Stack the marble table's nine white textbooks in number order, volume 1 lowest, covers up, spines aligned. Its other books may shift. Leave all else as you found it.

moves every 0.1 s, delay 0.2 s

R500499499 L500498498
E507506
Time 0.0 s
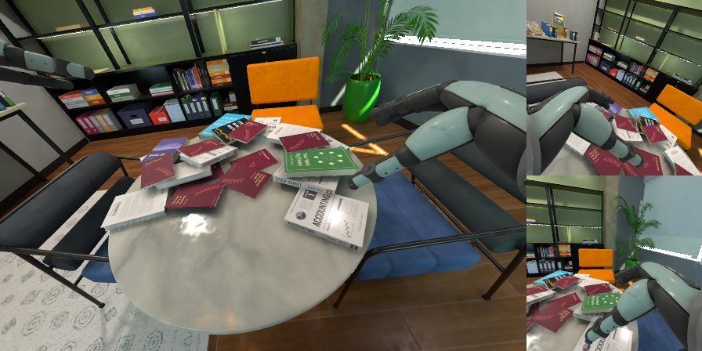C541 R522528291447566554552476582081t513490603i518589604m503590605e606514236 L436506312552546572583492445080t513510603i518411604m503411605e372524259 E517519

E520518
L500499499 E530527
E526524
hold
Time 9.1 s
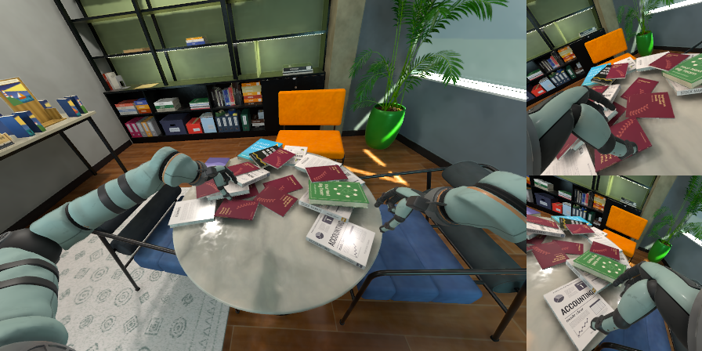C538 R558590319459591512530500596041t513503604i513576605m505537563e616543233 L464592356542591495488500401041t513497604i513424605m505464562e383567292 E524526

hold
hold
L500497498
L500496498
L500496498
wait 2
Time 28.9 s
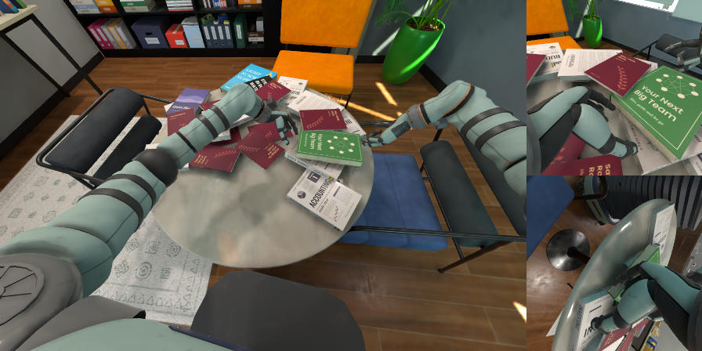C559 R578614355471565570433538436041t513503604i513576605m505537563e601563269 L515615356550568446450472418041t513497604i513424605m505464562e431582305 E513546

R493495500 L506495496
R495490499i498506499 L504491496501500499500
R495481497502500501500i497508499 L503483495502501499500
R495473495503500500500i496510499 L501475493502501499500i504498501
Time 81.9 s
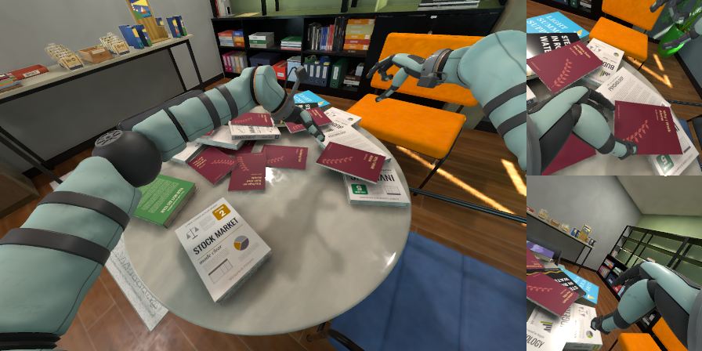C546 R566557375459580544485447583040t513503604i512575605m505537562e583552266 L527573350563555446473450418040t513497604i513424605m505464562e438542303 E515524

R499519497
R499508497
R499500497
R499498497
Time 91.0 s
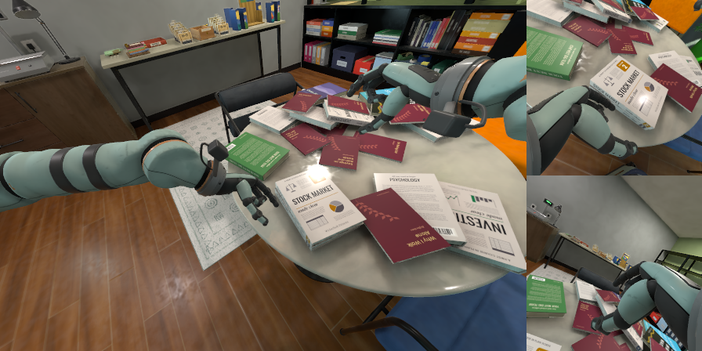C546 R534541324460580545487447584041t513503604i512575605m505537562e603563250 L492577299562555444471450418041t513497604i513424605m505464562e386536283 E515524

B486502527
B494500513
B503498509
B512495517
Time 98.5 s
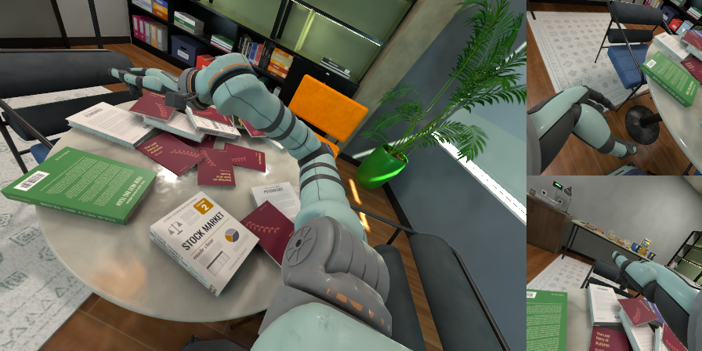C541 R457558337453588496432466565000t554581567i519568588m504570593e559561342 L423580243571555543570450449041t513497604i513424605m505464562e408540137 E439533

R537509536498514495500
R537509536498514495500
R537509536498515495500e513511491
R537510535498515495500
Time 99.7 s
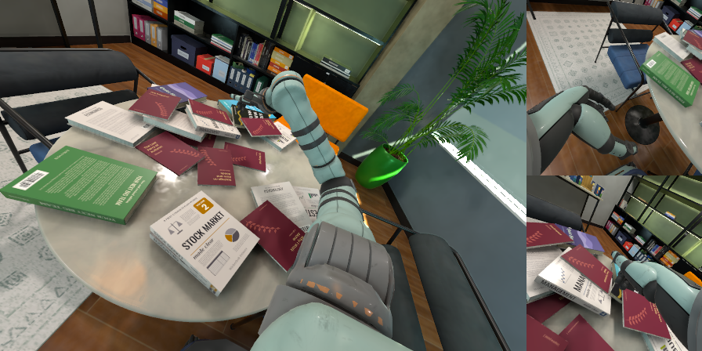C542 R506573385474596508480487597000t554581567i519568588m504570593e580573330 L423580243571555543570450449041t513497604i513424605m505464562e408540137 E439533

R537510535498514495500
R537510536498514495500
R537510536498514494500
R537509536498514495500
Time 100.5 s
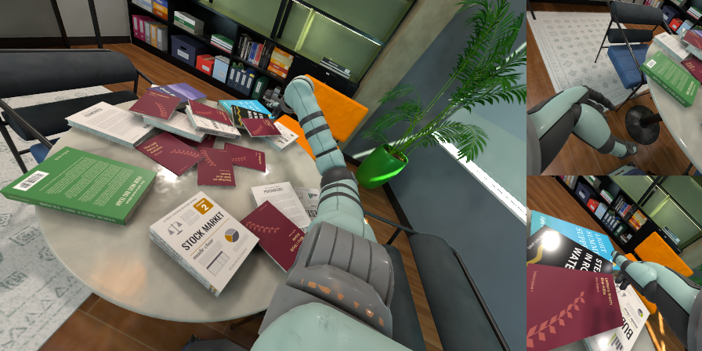C542 R539582417491599506520496598000t554581567i519568588m504570593e577568333 L423580243571555543570450449041t513497604i513424605m505464562e408540137 E439533

R534509533499513495500
R529507527499511496500
R522503518500508497500
R514501510500505497500
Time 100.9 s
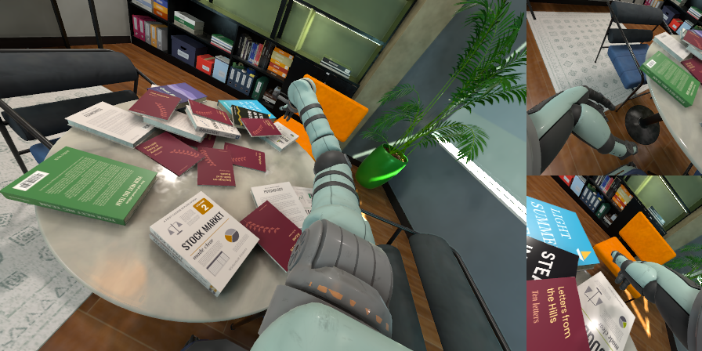C542 R554587432498600504540497592000t554581567i519568588m504570593e567560339 L423580243571555543570450449041t513497604i513424605m505464562e408540137 E439533

hold
R502499499
hold
hold
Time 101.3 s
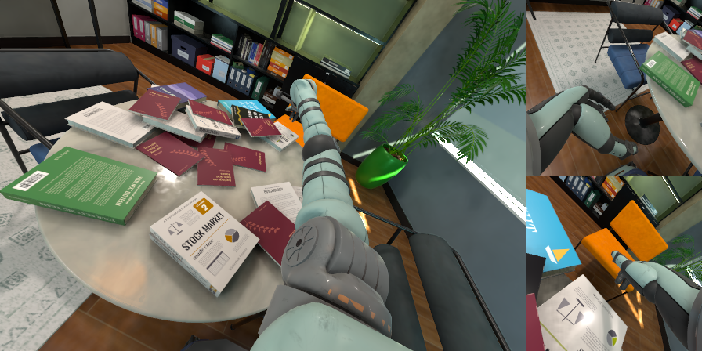C542 R561589438502600503547497588000t554581567i519568588m504570593e558555342 L423580243571555543570450449041t513497604i513424605m505464562e408540137 E439533

hold
R500498498
R499497497
R499497496
hold
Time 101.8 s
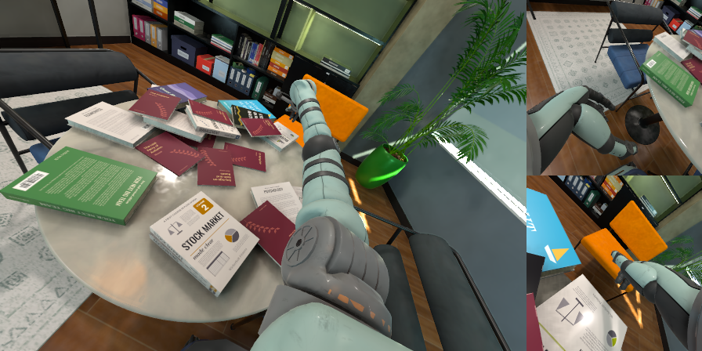C542 R561589438502600503547496588000t554581567i519568588m504570593e557555342 L423580243571555543570450449041t513497604i513424605m505464562e408540137 E439533

hold
R500504498
R500511498
R501518498
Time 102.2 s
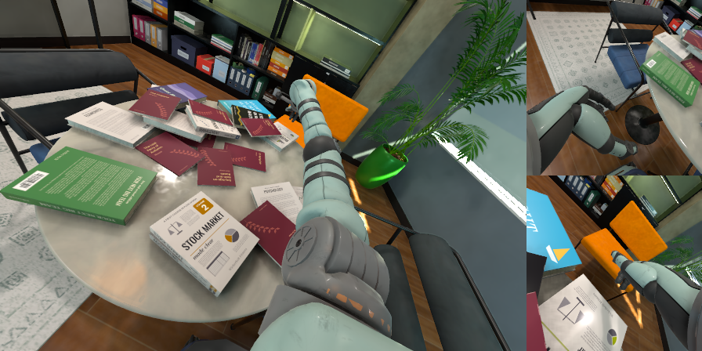C542 R560589438502600503547496588000t554581567i519568588m504570593e558556342 L423580243571555543570450449041t513497604i513424605m505464562e408540137 E439533

R501520498
R499516496
R497509493
R496503487
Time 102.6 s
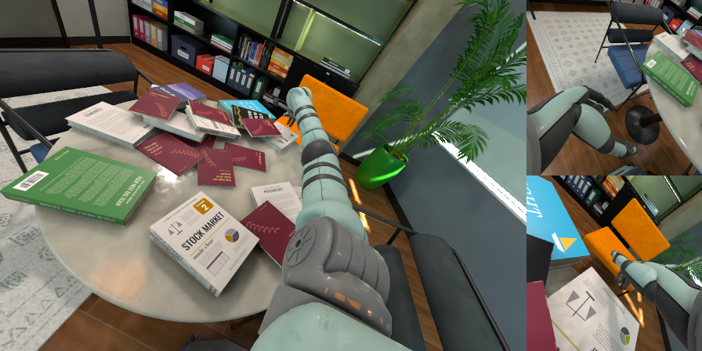C542 R560597438502600503547496588000t554581567i519568588m504570593e558560342 L423580243571555543570450449041t513497604i513424605m505464562e408540137 E439533

R496499481
R496498476
R496498473
R496498472
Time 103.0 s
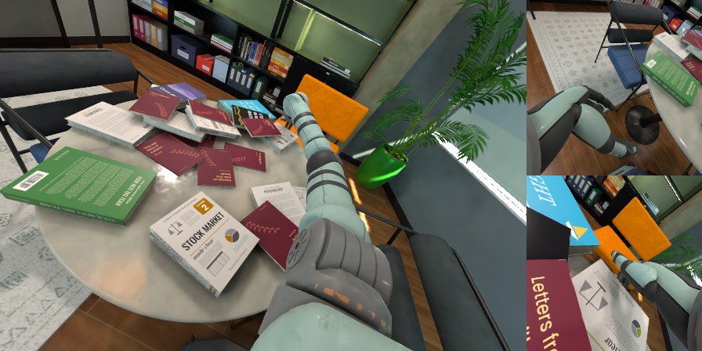C542 R559600433503600503547496588000t554581567i519568588m504570593e566564339 L423580243571555543570450449041t513497604i513424605m505464562e408540137 E439533

R496498473
R495498473
R494498473
R494498474
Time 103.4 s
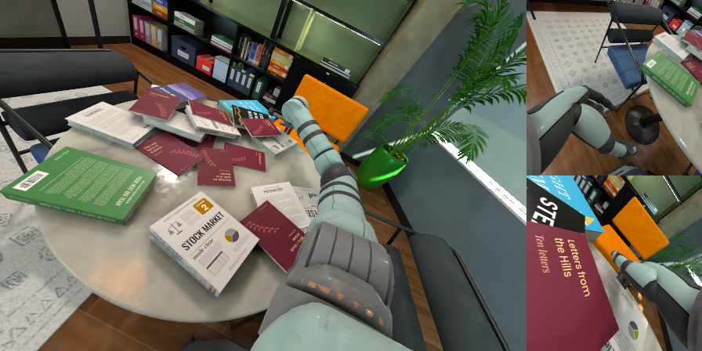C542 R557600422503600504547496588000t554581567i519568588m504570593e578568333 L423580243571555543570450449041t513497604i513424605m505464562e408540137 E439533

R494497475i500499500
R495497481
R496498487
R498499493
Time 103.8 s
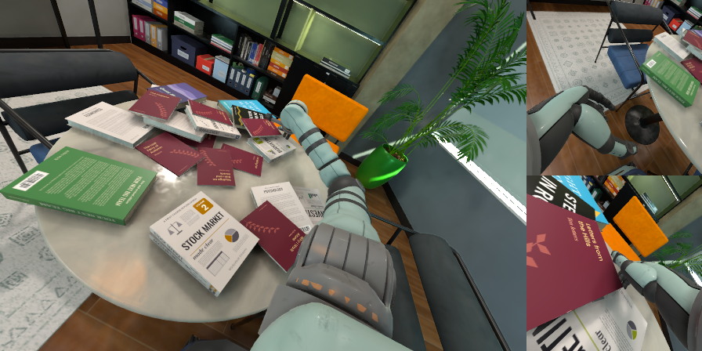C542 R554600411502600504547496588000t554581567i519568588m504570593e584571327 L423580243571555543570450449041t513497604i513424605m505464562e408540137 E439533

Ri500499500
hold
hold
R499498494t500499501i500498500
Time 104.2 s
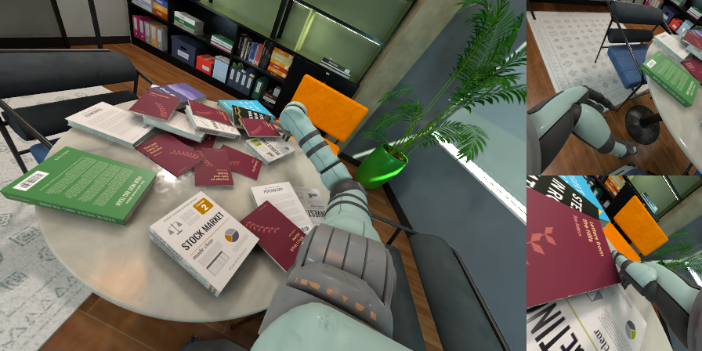C541 R553600408502600503547496588000t554581567i519568588m504570593e585572326 L423580243571555543570450449041t513497604i513424605m505464562e407540137 E439533

R497498489
R496498483
R494498477
R493498475t501499500
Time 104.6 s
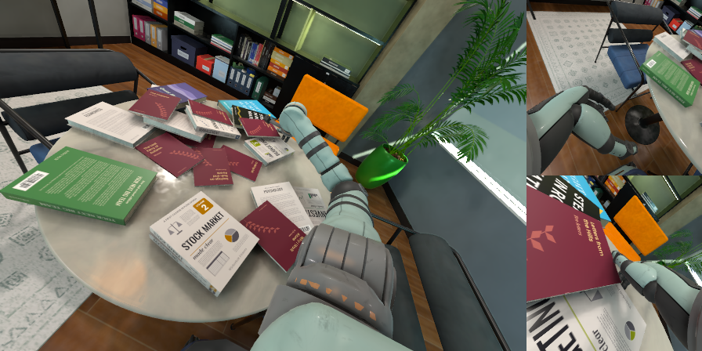C542 R552600406502600503547496588000t554581567i519567588m504570593e586572325 L423580243571555543570450449041t513497604i513424605m505464562e407540137 E439533

R492498475t501500500
R491498475i501500499
R491498475t500501500
R491498475
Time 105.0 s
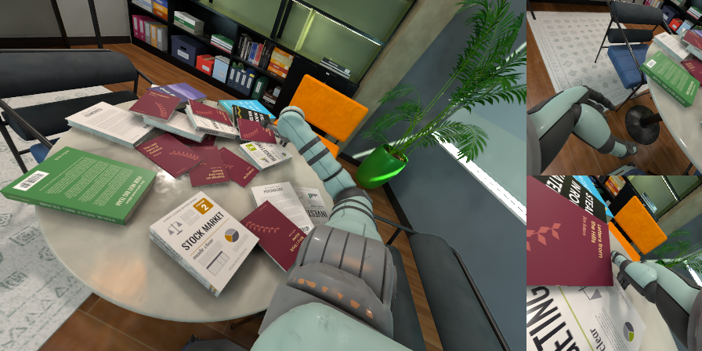C542 R549600396502600504547496588000t554580567i519567588m504570593e590574322 L423580243571555543570450449041t513497604i513424605m505464562e407540137 E439533

R491498477
R492498482
R495498488t500499500i499500500
R498498494
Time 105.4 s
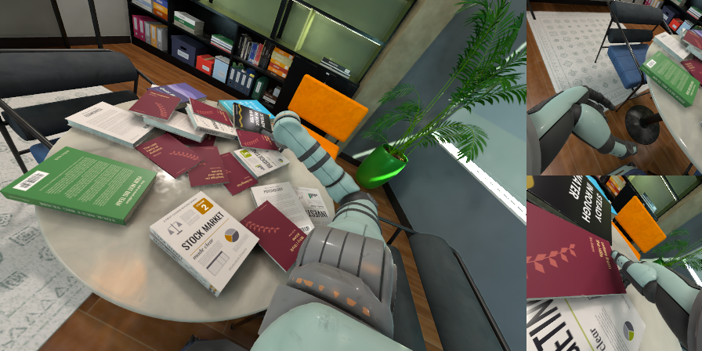C541 R544600385502600504547496588000t555580567i520567588m504570593e592574320 L423580243571555543570450449041t513497604i513424605m505464562e407540137 E439533

Rt500500499
R500498499
Ri500499500
hold
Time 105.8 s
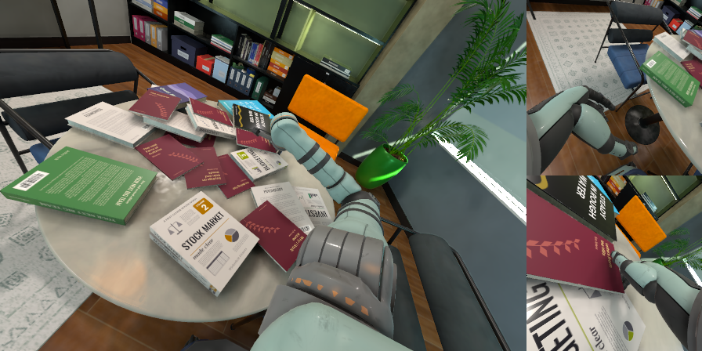C541 R543600382502600503547496588000t554580567i519568588m504570593e593573320 L423580243571555543570450449041t513497604i513424605m505464562e408540137 E439533

hold
hold
R500498500
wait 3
R499498496
R498498492
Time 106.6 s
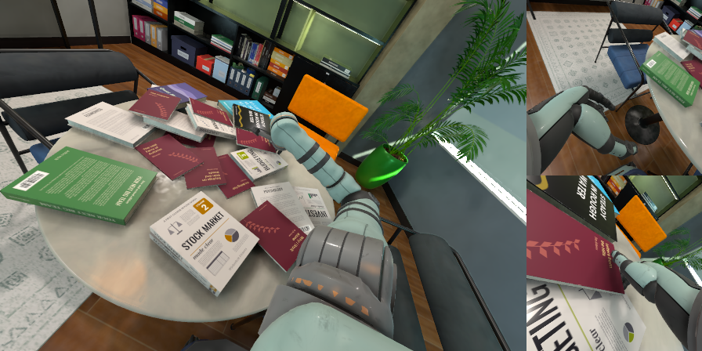C541 R543600383502600503547496588000t554580566i519567588m504570593e593573320 L423580243571555543570450449041t513497604i513424605m505464562e408540137 E439533

R496498488
R495498486
R496497487
R497497490i500500501
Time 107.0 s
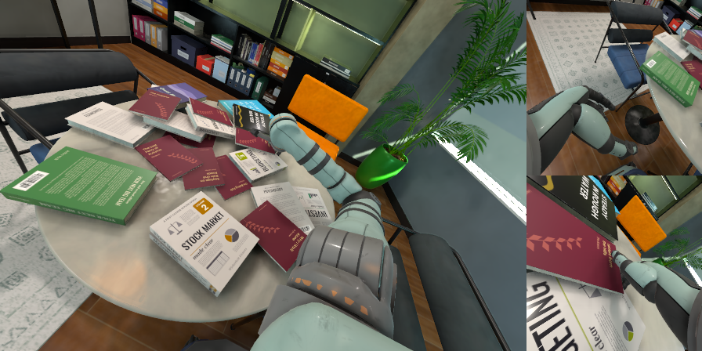C542 R542600380502600503547496588000t554580566i519567588m504570593e593572319 L423580243571555543570450449041t513497604i513424605m505464562e407540137 E439533

R498498495
hold
hold
Ri500500499
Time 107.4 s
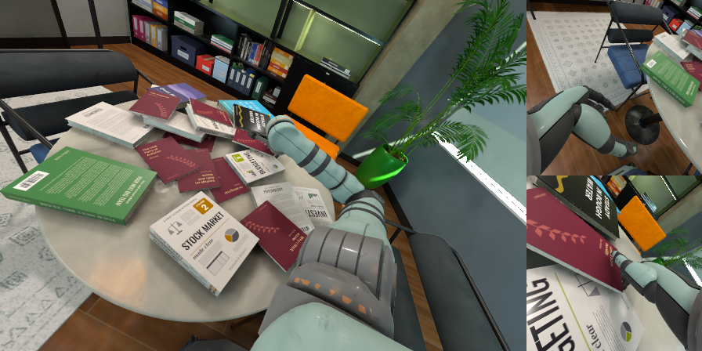C541 R540600376502600503547496588000t554580566i519568589m504570593e594571319 L423580243571555543570450449041t513497604i513424605m505464562e407540137 E439533

R501498499
R503495501
R505490503
R506479503
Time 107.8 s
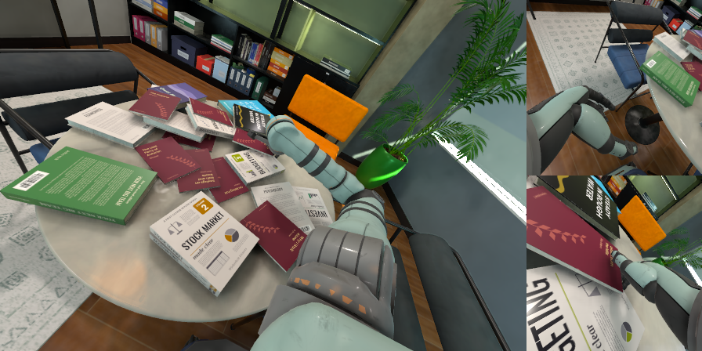C541 R540600376502600503547496588000t554580566i519568588m504570593e594571319 L423580243571555543570450449041t513497604i513424605m505464562e408540137 E439533

R506470503
R504471502
R502477500
R501486500
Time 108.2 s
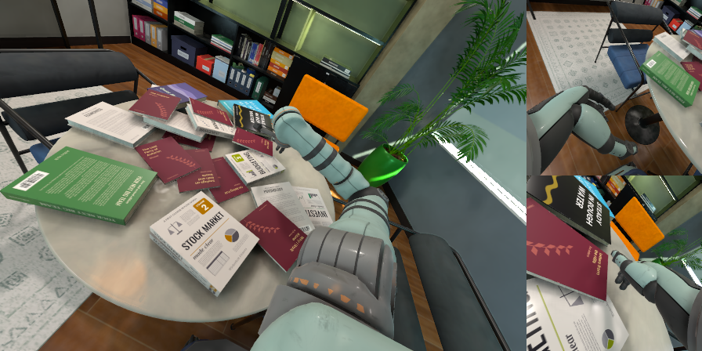C541 R542592378502600503547496588000t554580566i519568588m504570593e595567320 L423580243571555543570450449041t513497604i513424605m505464562e407540137 E439533

hold
hold
hold
hold
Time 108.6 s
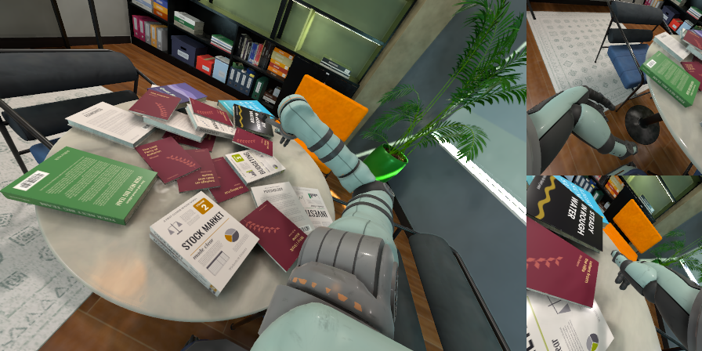C541 R543586378502600503547496588000t554580566i519568588m504570593e595563321 L423580243571555543570450449041t513497604i513424605m505464562e408540137 E439533

hold
Rt506492505i500502505m500497500
Rt510470520i498509513m500485494
Rt496443533i495516515m501473486
Rt465426533i494517510m501473476
Rt454436519m503481477
Rt463462506i498504500
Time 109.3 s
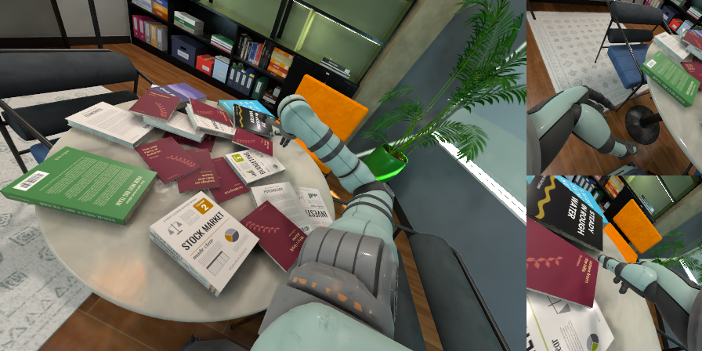C541 R543586378502600503547496588000t563554585i517578601m502556587e595563321 L423580243571555543570450449041t513497604i513424605m505464562e408540137 E439533

Rt481480498m500497493
Rt490492498m500499496
B500500499
B497502491
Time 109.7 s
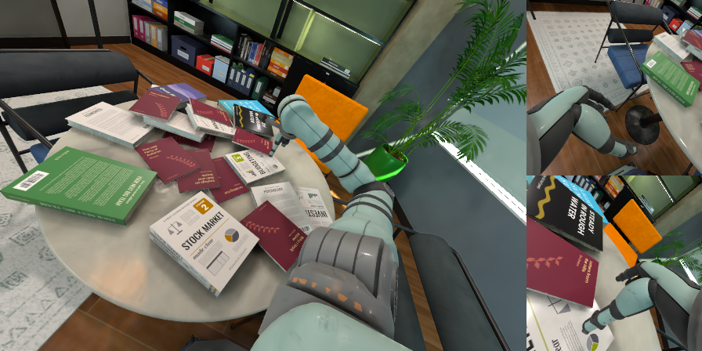C541 R543586378502600503547496588057t519494605i513589604m505537565e595563321 L423580243571555543570450449041t513497604i513424605m505464562e408540137 E439533

B492506477
B486509461
B481512448
B479515439
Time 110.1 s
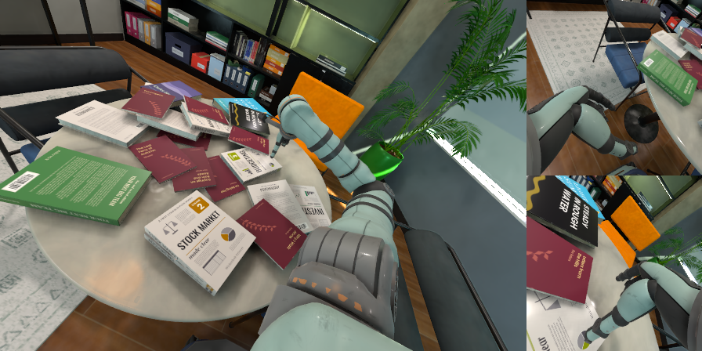C542 R543586378503600503547496588061t513490603i513589604m505537562e596563320 L423580243571555543570450449041t513497604i513424605m505464562e408539136 E439533

B477516435
B477515435
B479514439
B482513448
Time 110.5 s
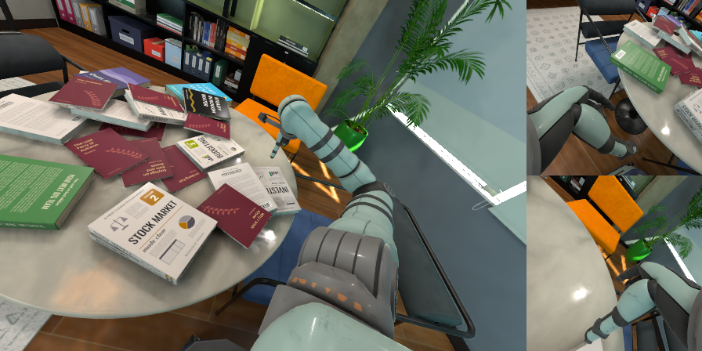C542 R543586378502600503547496588061t513490603i513589604m505537562e595563321 L423580243571555543570450449041t513497604i513424605m505464562e407540137 E439533

B487509461
B492505476
B497502489
B502500488
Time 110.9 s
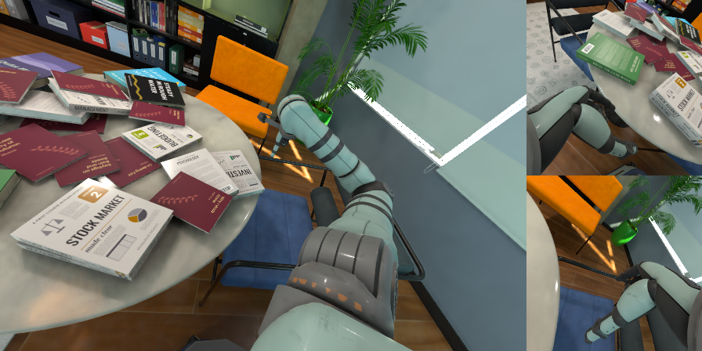C541 R542586379502600503547496588061t513490603i513589604m505537562e594563322 L422580243571555543570450449041t513497604i513424605m505464562e407540138 E439533

B505499475
B507498459
B509497446
B511497438
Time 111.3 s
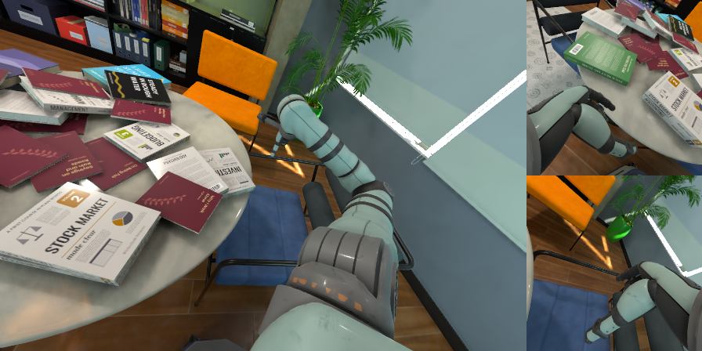C541 R543586379502600503547496588061t513490603i513589604m505537562e595563322 L422580243571555543570450449041t513497604i513424605m505464562e408540137 E439533

B512497434
B511497434
B510497438
B509498447
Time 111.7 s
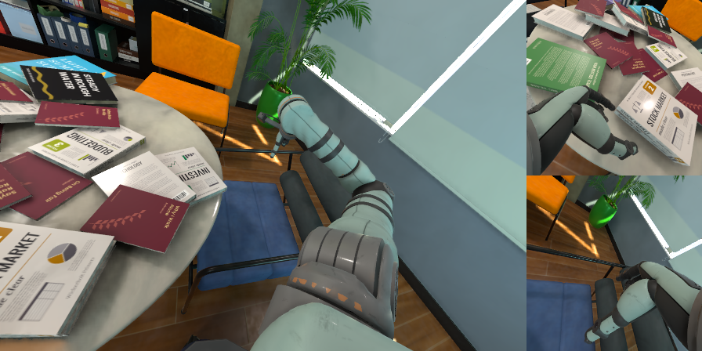C541 R543586378502600503547496588061t513490603i513589604m505537562e595563321 L423580243571555543570450449041t513497604i513424605m505464562e407540137 E439533

R501498498 B507499460
B504499475
hold
hold
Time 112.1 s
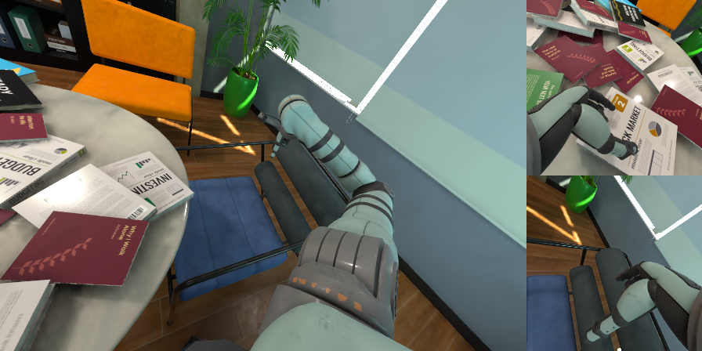C542 R543586378502600503547497588061t513490603i513589604m505537562e595563320 L423580243571555543570450449041t513497604i513424605m505464562e407540137 E439533

hold
hold
hold
hold
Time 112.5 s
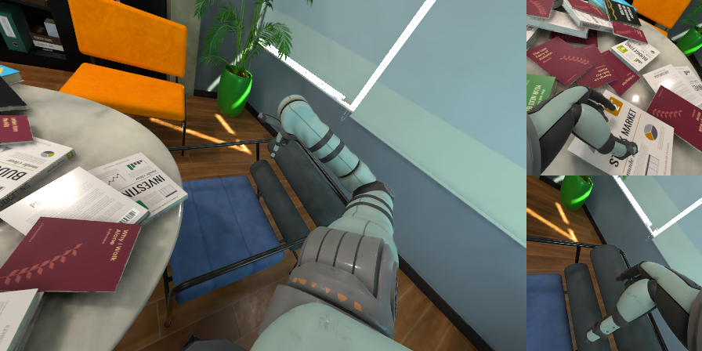C541 R543586378502600503547496588061t513490603i513589604m505537562e595563321 L423580243571555543570450449041t513497604i513424605m505464562e407540137 E439533

hold
hold
E508499
E529496
E560492
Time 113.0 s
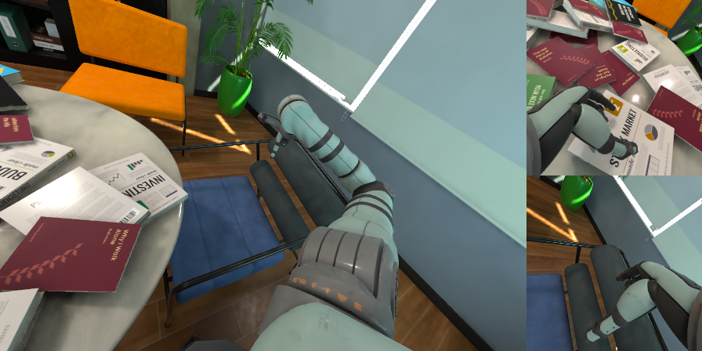C541 R543586378502600503547496588061t513490603i513589604m505537562e595563321 L423580243571555543570450449041t513497604i513424605m505464562e407540137 E439533

E592487
E620483
E639481
E647480
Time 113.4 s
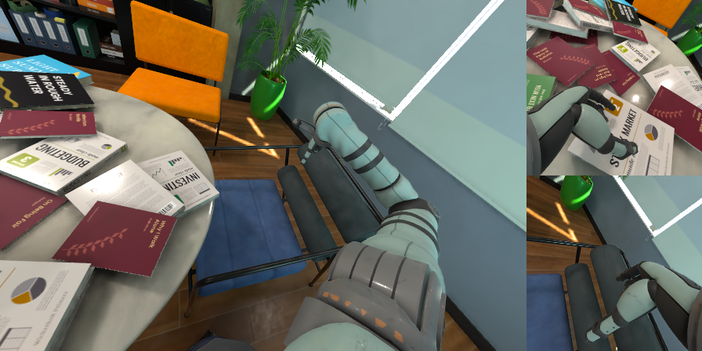C545 R575585364503600502565496576061t513490603i513589604m505537562e613562297 L428579258579555527557450435041t513497604i513424605m505464562e390538158 E451531

E644480
E630482
E606485
E574490
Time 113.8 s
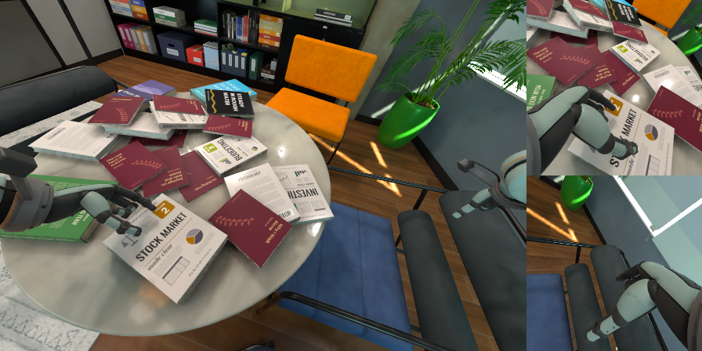C549 R639583295504600500597496526061t513490603i513589604m505537562e633560218 L458577290580555477510450414041t513497604i513424605m505464562e371536229 E487526

hold
hold
hold
hold
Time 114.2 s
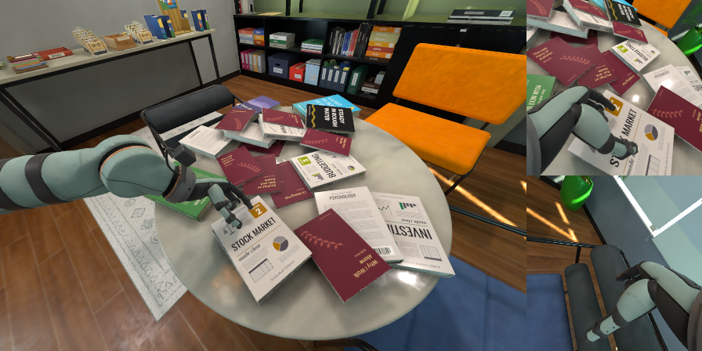C546 R655583240504600499600496491061t513490603i513589604m505537562e623560170 L484577298567555451480450416041t513497604i513424605m505464562e380537271 E509523

hold
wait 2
R496498503500498501500t500508501i500496501 L500497500499498499500
R492498508501494502500t500509501i500490501 L500495501497495499500
R487498515502490504500t500508501i500492501 L501492501494491499500
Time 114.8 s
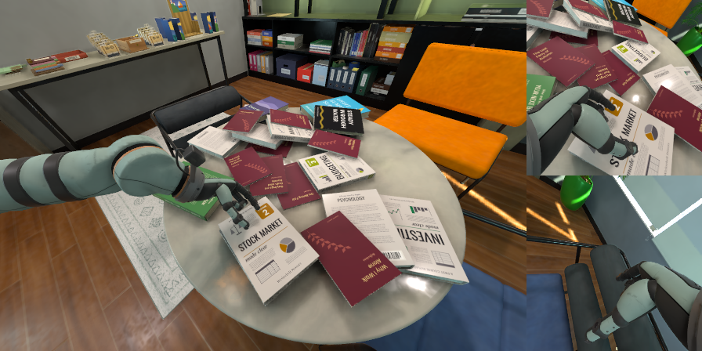C546 R655583237504600499599496489061t513490603i513589604m505537562e622560168 L485577299567555450478450416041t513497604i513424605m505464562e381537273 E510523

R483498520502487506500t500506500i500494500 L502490502491488498500
R480498523502485506500 L502488503490486497500
R478498525502484507500t500511501i500488501m500500499 L502487503490485497500
R478498526503483507500t500502500i500497500m500500501e504507518 L502487502490485497500
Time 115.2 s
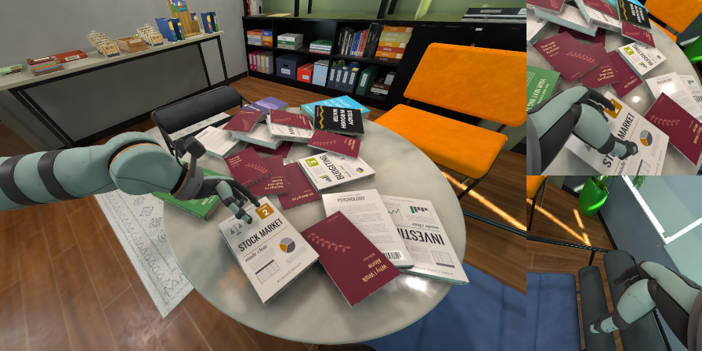C546 R650583244498600501600502503046t513499605i513580605m505537562e622561171 L486575300574549454488443419041t513497604i513424605m505464562e381536273 E510523

R479498526503483507500t500512500i500488500m500500499e504507519 L502488502490485497500
R479498526503484507500t500497499i500503499m500500501e504505519 L503489503490485497500
R478497525503484508500e503505520 L504490504490485497500
R478498525503483508500 L505493505490485497500
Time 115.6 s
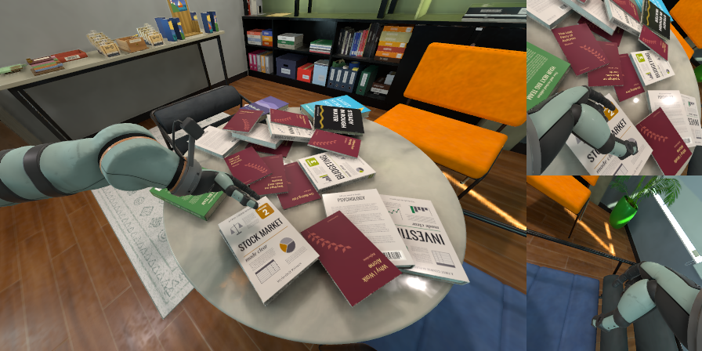C546 R640583256487599502595512529035t513506605i513572606m505537562e624563177 L488569301585540466503431428041t513497604i513424605m505464562e381535273 E510523

R479498526503483507500i500503500 L507496506490485498500
R479499526502484507500 L508499507490485498500
R478498527503484507500 L508499508490485497500
R478498526503483507500 L507499507489485497500
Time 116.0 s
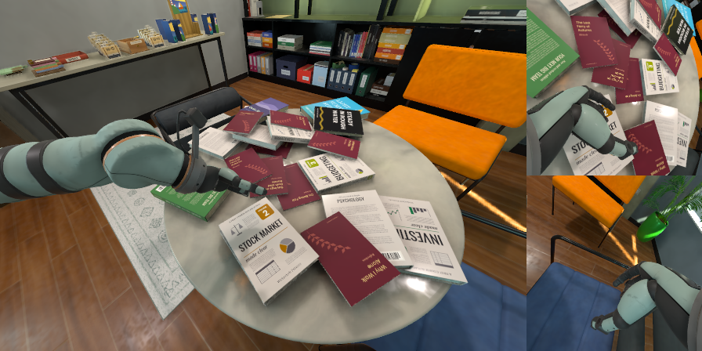C546 R631584268476597501583520552040t513503604i513575605m505537563e626565186 L491567305593532481516420442041t513497604i513424605m505464562e384535276 E510523

R478498526503483508500e501506526 L508498507490485497500
R478498526503484508500e499509529 L508498508490484497500
R478498526503484507500 L508499508490484497500
R478498526503483507500 L508499507490485497500
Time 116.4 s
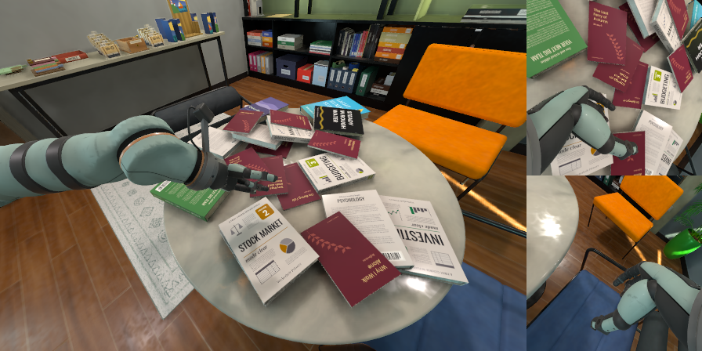C546 R621583280466594496564527572041t513503604i513576605m505537563e627565196 L495566309596526499524411461041t513497604i513424605m505464562e388536279 E510523

R478499527503483508500 L508499507490485497500
R478499527503484508500 L509498507490485498500
R478499527503484507500e490513536 L509498507490485498500
R478499527503483507500e488513538 L508499507490485497500
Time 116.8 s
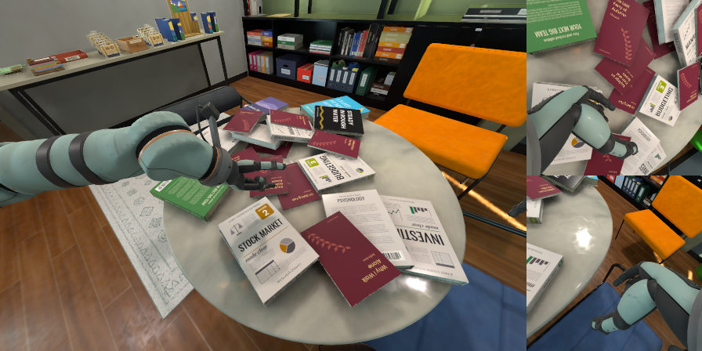C546 R611583292457590489541530586041t513503604i513576605m505537563e626568208 L498567313596523518526405481041t513497604i513424605m505464562e393538284 E510523

R477498527503483507500e486511538 L508498508490485497500
R477498526503484507500e484509538 L509498508490485497500
R477498526503484507500e481507538 L509498507490485497500
R477498526503484507500e479504539 L509498507490485497500
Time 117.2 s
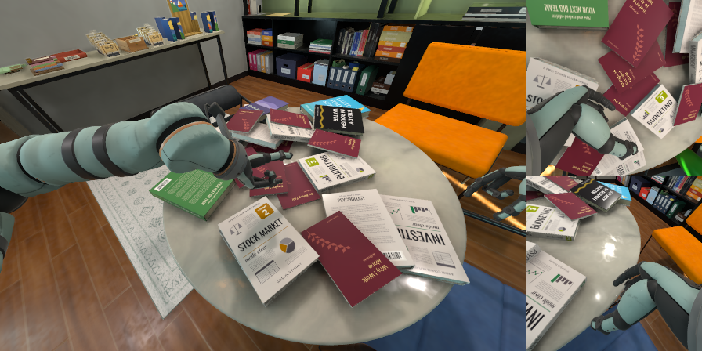C546 R601582304451585480514529595041t513503604i513576605m505537563e621571224 L502566318590524536525403503041t513497604i513424605m505464562e399538288 E510523

R478499526502484507500e477501539 L509498507490485497500
R478499527502484507500 L509498508490485497500
R477498527503484507500 L509498508490485497500
R477498526503484507500 L509498508490485497500
